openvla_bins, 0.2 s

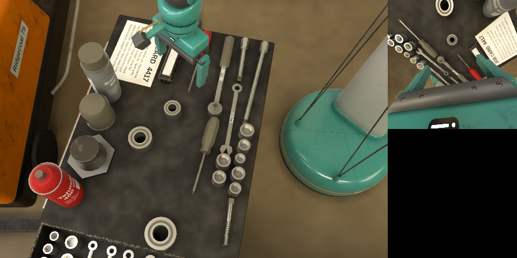R -28 -141 768, -2 44 90, -72 -63 29, 110. Camera 846, 0 -38 -92

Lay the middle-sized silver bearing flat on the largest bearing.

111 150 132 106 114 128 204
